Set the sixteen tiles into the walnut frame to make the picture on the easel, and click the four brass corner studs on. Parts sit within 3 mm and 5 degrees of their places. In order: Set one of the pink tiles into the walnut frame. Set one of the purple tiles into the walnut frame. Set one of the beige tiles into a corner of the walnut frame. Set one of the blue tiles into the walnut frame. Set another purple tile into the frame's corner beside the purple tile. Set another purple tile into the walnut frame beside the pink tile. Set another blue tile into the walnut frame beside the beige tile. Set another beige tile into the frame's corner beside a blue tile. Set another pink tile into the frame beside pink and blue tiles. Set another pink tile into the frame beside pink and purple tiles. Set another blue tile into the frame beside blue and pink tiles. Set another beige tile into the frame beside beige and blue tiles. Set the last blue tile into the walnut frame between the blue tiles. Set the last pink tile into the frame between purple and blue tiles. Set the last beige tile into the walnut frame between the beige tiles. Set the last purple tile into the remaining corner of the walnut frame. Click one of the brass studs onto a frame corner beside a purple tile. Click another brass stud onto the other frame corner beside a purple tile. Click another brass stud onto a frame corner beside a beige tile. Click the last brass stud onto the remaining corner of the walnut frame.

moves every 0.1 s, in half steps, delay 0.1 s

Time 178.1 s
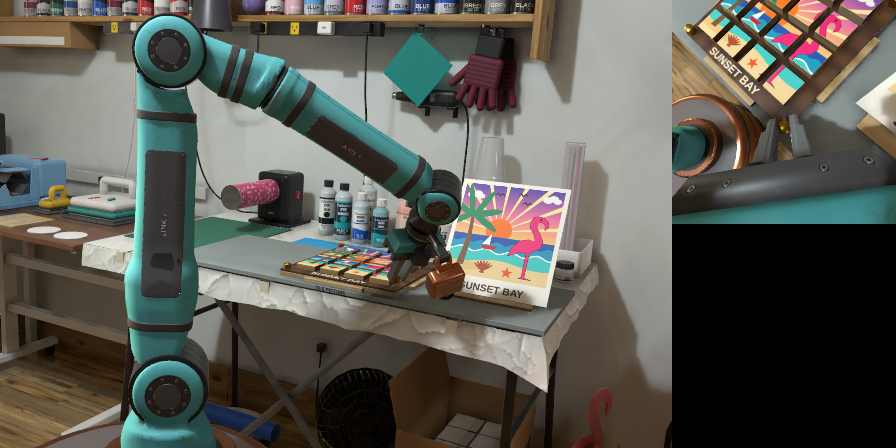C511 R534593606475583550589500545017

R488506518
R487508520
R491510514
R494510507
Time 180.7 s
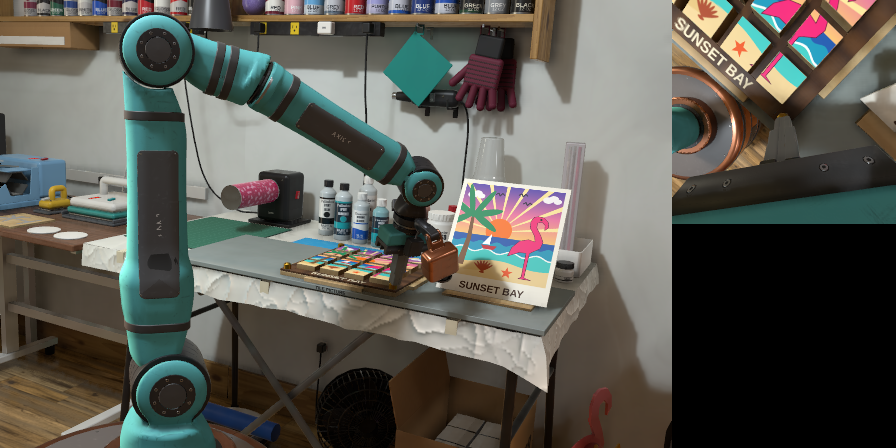C511 R534596607488596525589500545000

hold
R497526503
R498514502
R498500502
R498484502500500500540
R497472505500500500540
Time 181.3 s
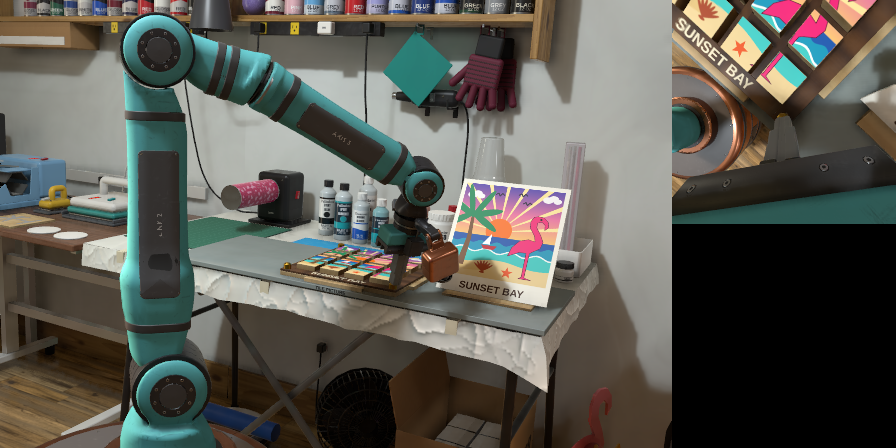C511 R534596607487596524589500545000

R493458511500500498540
R486438527500500500540
R478420550500500500530
R472404576
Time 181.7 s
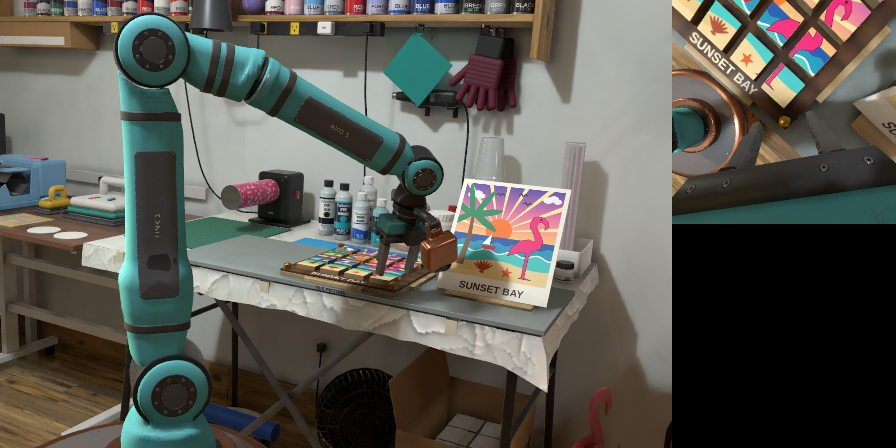C511 R533589610487596524589500545069

R467398591
R466404593
R469416583
R476440560
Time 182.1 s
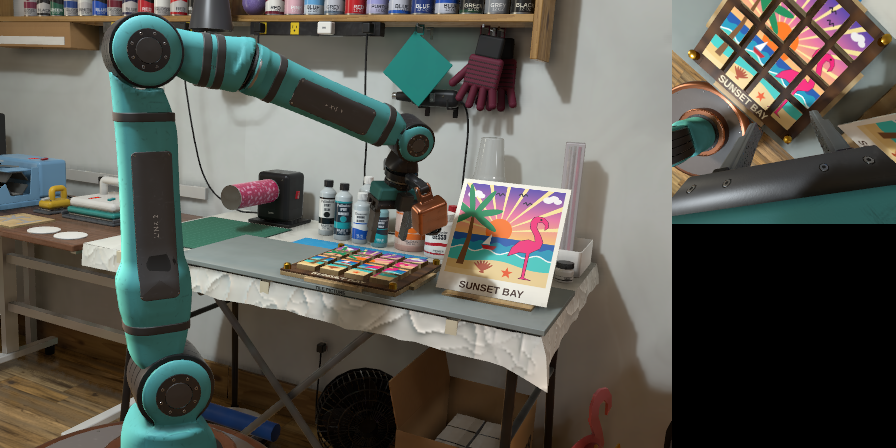C511 R528574623487596524589500545070

R483460537
R492478519
hold
R497496503
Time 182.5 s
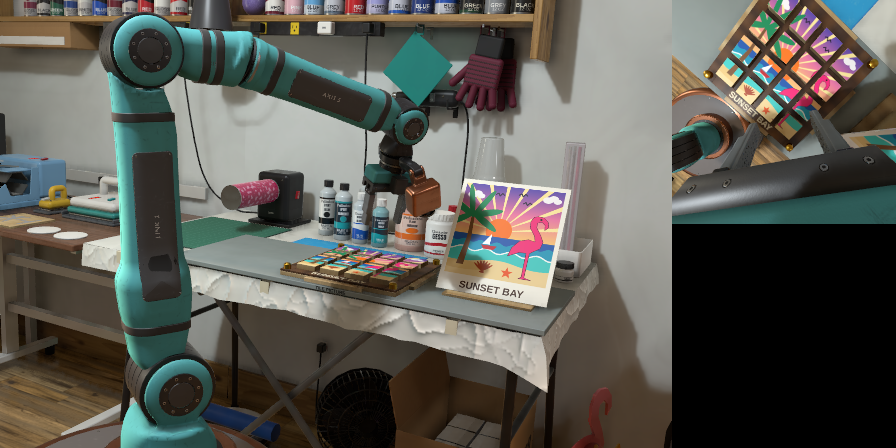C511 R526568630487596524589500545070

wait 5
R498498498
hold
R498500498
hold
hold
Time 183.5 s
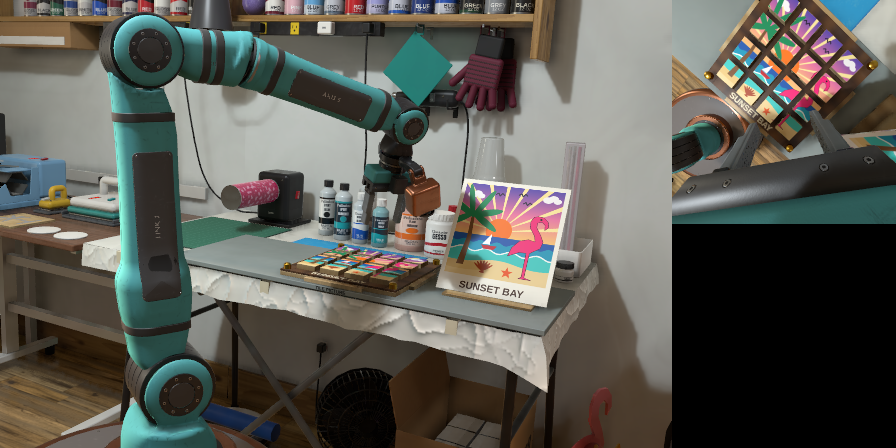C511 R526568630487596524589500545070

hold
hold
hold
hold
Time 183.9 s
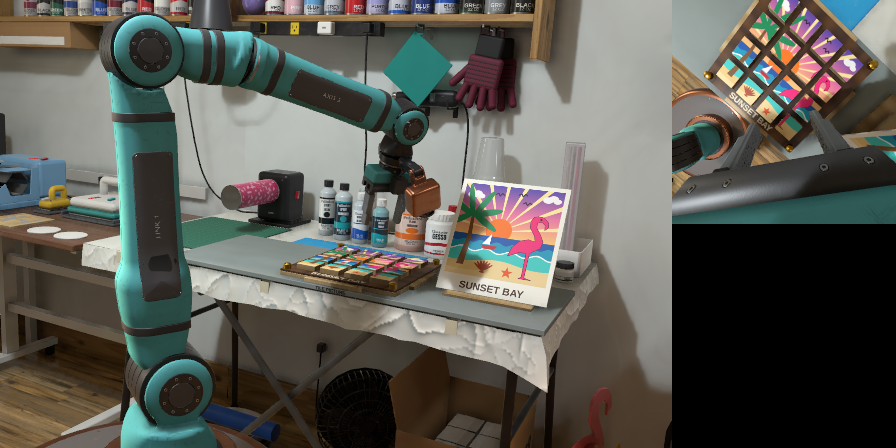C511 R526568630487596524589500545070

hold
hold
hold
hold
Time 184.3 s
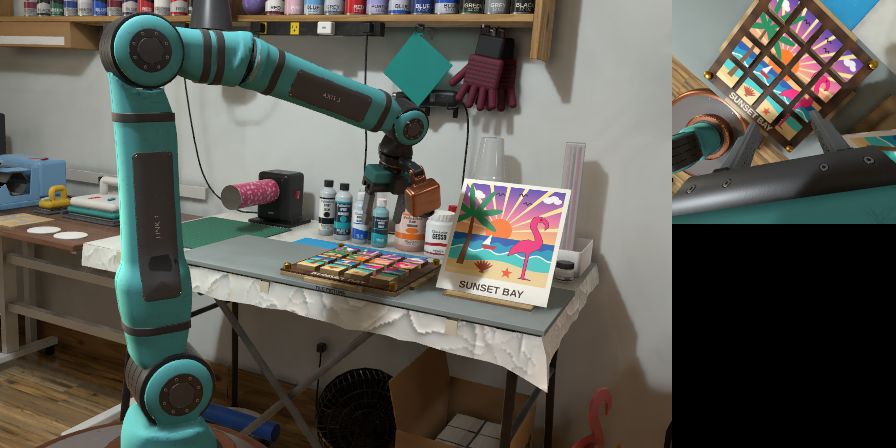C511 R526568630487596524589500545070

done
